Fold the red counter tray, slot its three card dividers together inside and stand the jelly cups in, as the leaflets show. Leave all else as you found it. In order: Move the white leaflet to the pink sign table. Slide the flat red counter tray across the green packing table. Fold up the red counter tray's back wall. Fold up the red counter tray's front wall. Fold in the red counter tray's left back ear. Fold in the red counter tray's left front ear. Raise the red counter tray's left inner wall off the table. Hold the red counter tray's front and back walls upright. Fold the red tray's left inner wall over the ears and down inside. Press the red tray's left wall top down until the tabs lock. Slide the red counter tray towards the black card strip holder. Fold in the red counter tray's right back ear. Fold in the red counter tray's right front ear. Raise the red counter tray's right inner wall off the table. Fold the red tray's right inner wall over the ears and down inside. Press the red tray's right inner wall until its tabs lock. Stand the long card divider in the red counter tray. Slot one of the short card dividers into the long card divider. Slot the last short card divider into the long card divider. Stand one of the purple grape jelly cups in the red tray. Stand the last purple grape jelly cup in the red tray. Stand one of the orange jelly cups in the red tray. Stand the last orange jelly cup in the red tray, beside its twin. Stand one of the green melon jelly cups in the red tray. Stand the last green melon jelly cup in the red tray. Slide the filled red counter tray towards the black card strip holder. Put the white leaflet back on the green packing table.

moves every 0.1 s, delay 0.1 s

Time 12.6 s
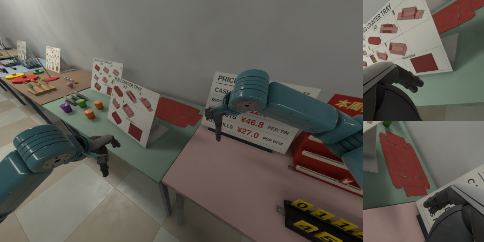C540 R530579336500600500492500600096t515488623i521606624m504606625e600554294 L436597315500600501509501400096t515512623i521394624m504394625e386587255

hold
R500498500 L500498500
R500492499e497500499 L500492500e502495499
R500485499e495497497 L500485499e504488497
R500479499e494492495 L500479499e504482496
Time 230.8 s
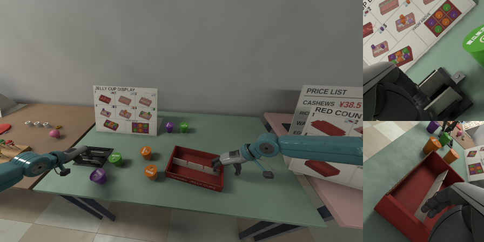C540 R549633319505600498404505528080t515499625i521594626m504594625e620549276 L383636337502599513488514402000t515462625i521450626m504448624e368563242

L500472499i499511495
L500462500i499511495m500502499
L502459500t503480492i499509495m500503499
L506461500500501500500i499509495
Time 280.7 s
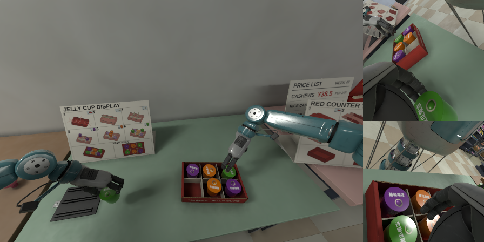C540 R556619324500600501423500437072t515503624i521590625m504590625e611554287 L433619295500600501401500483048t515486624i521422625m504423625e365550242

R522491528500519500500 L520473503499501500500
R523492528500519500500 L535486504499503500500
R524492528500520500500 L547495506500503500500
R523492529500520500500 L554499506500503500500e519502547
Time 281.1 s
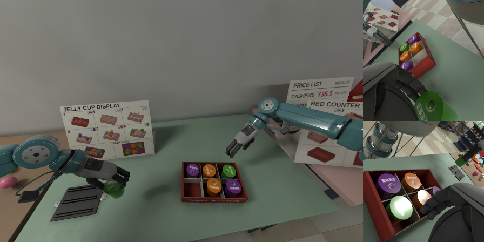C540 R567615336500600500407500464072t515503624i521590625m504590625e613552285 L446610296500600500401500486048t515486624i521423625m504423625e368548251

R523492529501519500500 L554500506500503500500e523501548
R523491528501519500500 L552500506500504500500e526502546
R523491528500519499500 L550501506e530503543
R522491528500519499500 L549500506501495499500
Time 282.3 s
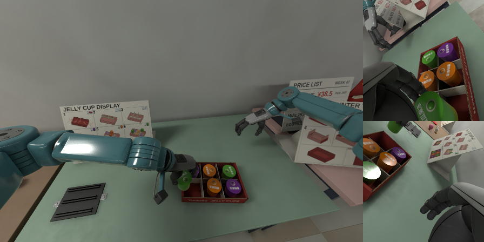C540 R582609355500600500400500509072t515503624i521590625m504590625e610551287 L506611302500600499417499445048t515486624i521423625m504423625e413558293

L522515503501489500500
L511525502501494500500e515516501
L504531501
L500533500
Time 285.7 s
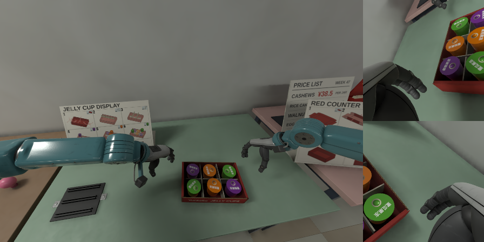C540 R574616319487594470480528594072t515503624i521590625m504590625e630546256 L476613316500600500430500428072t515497624i521409626m504410625e387553278

R497506483495518498500 L454491517500496500500
R497508484495518499500 L454491517500496500500
R497515487495515499500 L464493513499496500500
R498524492e498502507 L482496506
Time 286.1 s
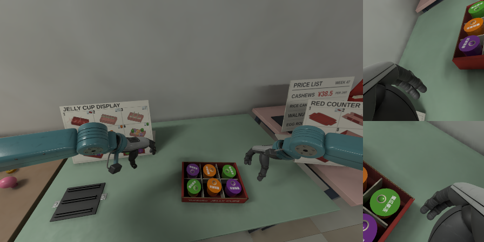C540 R572619312480592467506534594072t515503624i521590625m504590625e631547255 L457609324500600500435500424072t515497624i521409626m504410625e378550268

R499524496499502500500e498501507
hold
R500503500
R500500500 L500500500
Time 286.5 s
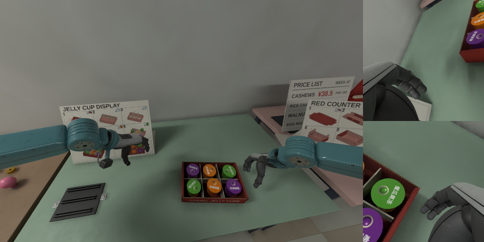C540 R572626310479592467510536593072t515503624i521590625m504590625e630547257 L454608324500600500436500423072t515497624i521409626m504410625e377549268

hold
R500502500
R498513501
R496525501
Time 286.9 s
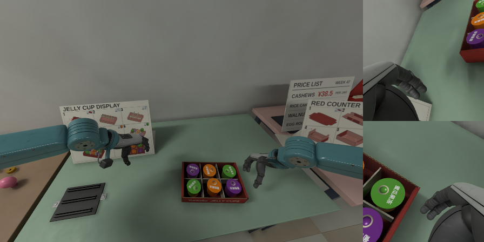C540 R572629310479592467509536593072t515503624i521590625m504590625e630548258 L454608324500600500436500423072t515497624i521409626m504410625e377549268

R495528501
R494523500
R491513500
R488505500
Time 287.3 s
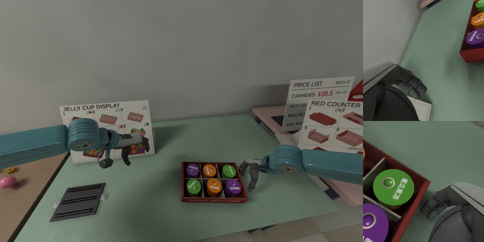C540 R569638310479592466509536593072t515503624i521590625m504590625e627551263 L454608324500600500436500423072t515497624i521409626m504410625e377549268

R483501501
R479500501
R472500501500499500500
R467500501500498500500t502500500
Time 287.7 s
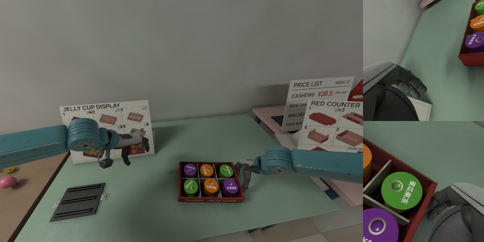C540 R560638311480592466509536593072t514503624i521590625m504590625e624553269 L454608324500600500436500423072t515497624i521409626m504410625e377549268

R465500502
R465500502
R466500501500499500500t502500500
R466500501t503500500e479505524
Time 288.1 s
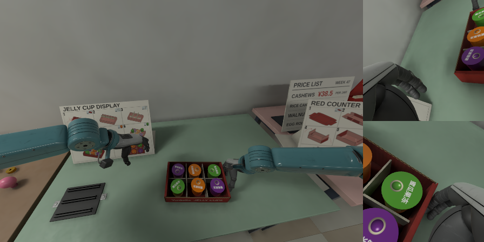C540 R546638312480592466508536593072t514503624i521590625m504590625e617556279 L454608324500600500436500423072t515497624i521409626m504410625e377549268

R466500501500499500500e477505524
R466500501500499500500e476506522
R466500501e476507520
R466500501501499501500e475507519
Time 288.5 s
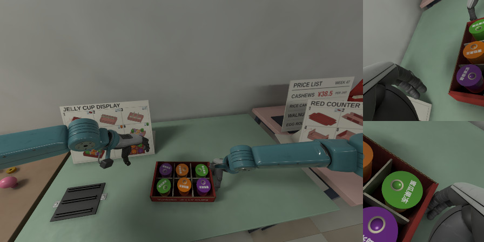C540 R532639313481592466507536593072t515503624i521590625m504590625e607559289 L454609325500600500436500423072t515497624i521409626m504410625e377550268

R466500500500498500500
R466500500i501500500 L500500500
R466500500500499500500t501501500
R467500500
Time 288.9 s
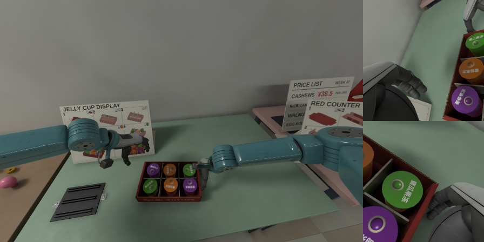C540 R518638313481592465505536593072t516503624i521590625m504590625e595562296 L454609324500600500436500423072t515497624i521409626m504410625e377549268

R468500500500499500500t501501501
R469500500e473502512
R473500500500499501500
R478500500
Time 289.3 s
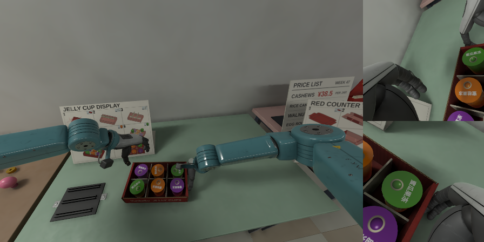C540 R506638313482592465504536593071t516504625i521590625m504590625e584564301 L454609324500600500436500423072t515497624i521409626m504410625e378550268

R482500500501499500500t500499500i500499500
R486499499t500503500i500496500m500499500
R498496500t500507500i500494500m500497500
R509491501t500509500i500493501
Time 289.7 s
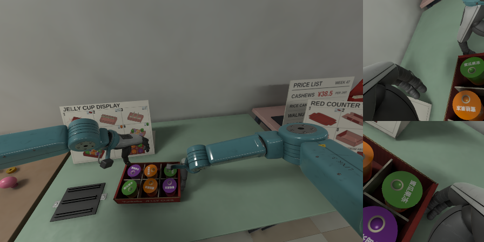C540 R501638313482592465503536593067t516506625i521587625m504589625e580565302 L454609324500600500436500423072t515497624i521409626m504410625e378550268

R512477501i500497501
R507463501t499494499i500506500m500503500e511477502
R504455501m500503500e508473503
R503457500i500505499e506474503
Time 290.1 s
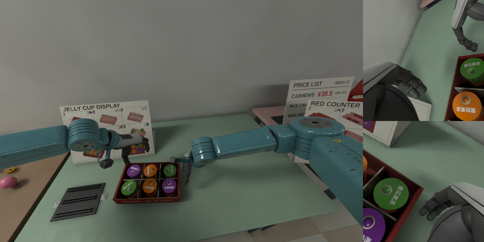C540 R504624313482592466503535594068t515506624i521589626m504590625e584557303 L454609325500600500436500423072t515497624i521409626m504410625e378550268

R503473500t500497500
R501490500
hold
hold
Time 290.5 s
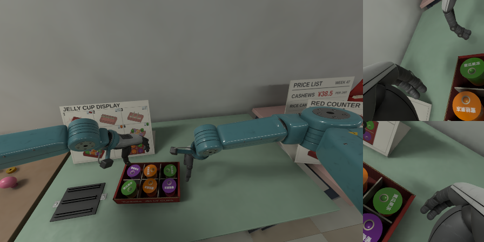C540 R505617313482592466503535593072t515503624i521590625m504590625e586552303 L454609324500600500436500423072t515497624i521409626m504410625e378549268

hold
R519492503499497500500
R539483505500494500500
R549479506500493500500
R548479506500493500500
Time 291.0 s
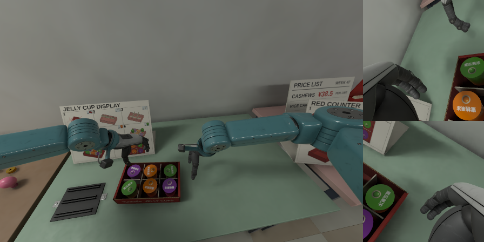C540 R515613314484592465498535593072t515503624i521590625m504590625e599549297 L454609324500600500436500423072t515497624i521409626m504410625e377549268

R547479507499493500500
R547479507499493500500e538485468
R548479506500493500500
R548479506500493500500
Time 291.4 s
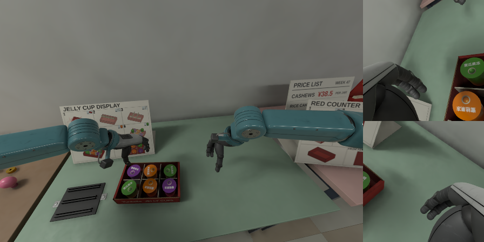C540 R535604317487592463488536593072t515503624i521590625m504590625e615543283 L454609324500600500436500423072t515497624i521409626m504410625e378550268

R547479506500493500500
R547479506500493499500
R548479507500493499500
R548480506499493499500
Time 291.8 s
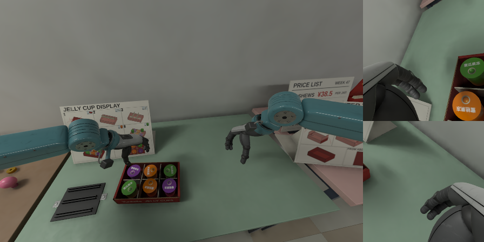C540 R555595319491592462479535591072t515503624i521590625m504590625e625541269 L454609324500600500436500423072t515497624i521409626m504410625e378550268

R547479506499493500500
R547479506500493500500
R548479506500493499500
R548479507500492499500
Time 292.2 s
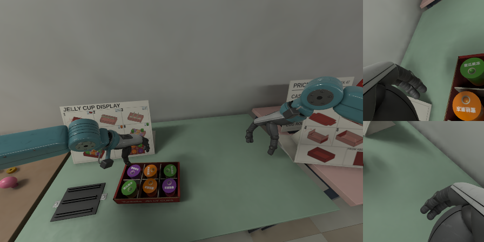C540 R576587321494592461470535589072t515503624i521590625m504590625e629541260 L454609325500600500436500423072t515497624i521409626m504410625e378550268

R547479507500492500500
R544481506500493500500
R528488503
hold
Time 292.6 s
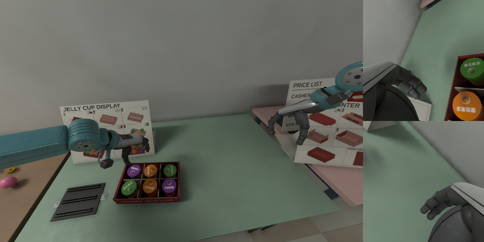C540 R594578324498592461461535585072t515503624i521590625m504590625e630540257 L454609325500600500436500423072t515497624i521409626m504410625e377550268

R501499500
hold
hold
R500498500 L500498500
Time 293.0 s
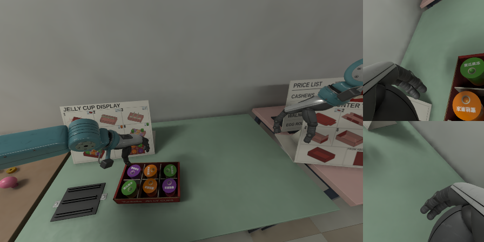C540 R596578324498592461461535585072t515503624i521590625m504590625e630540257 L454609325500600500436500423072t515497624i521409626m504410625e378550268

R500492500e499494501 L500492500501500500500e500502497
R500484500e499489501 L500483500e501502494
R500477499e498486502 L500476499e502498493
R500474499e498486503 L500474499e503494494
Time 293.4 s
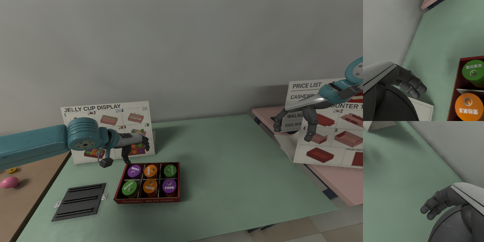C540 R596576325498592461461535585072t515503624i521590625m504590625e630540258 L454607326500600501436500423072t515497624i521409626m504410625e378553267

R500477500e498485502 L500477500e503492495
R500480501e498485501 L500480501e503490496
R499481500e498485501 L500482500e503490496
R499482500e498486501 L500482500e503490496
